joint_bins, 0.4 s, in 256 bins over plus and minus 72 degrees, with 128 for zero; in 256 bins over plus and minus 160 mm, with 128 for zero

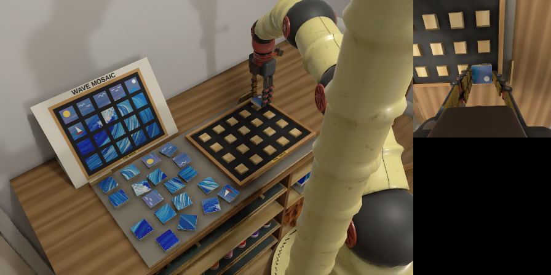R joints 13 60 15 50 -1 55 -120, 802 -174 80, 0 -1 -100, 95 31 -1, 50. Torso joints 263. Base. Camera -160 341 940, 68 -20 -70, -33 -94 -5

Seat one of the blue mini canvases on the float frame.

127 130 127 126 128 130 128 88 128 128 128 128
